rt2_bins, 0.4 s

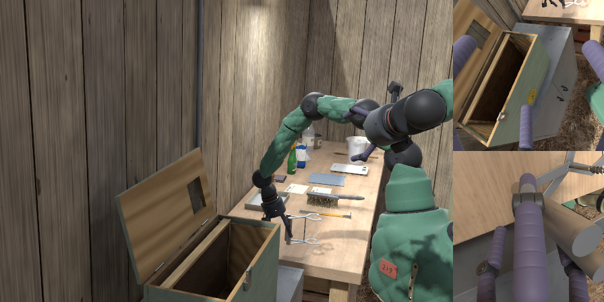R 182 -602 970, -37 16 -91, -84 36 40, 62. L 439 72 1526, -15 -89 -43, -99 14 5, 102. Camera 1268 1025 1800, -44 -86 -25, -90 44 3

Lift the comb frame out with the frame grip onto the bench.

0 128 128 128 128 128 128 153 128 128 128 128 128 128 0
